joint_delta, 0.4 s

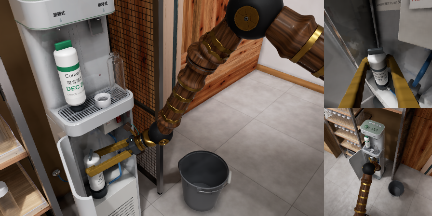R joints -15 62 96 -47 -45 20, 1064 450 586, 56 68 -47, 76 -65 -2, 63. Camera 336 759 1403, 58 -56 -59, -70 -72 0

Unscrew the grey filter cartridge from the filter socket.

R498499502512503478517
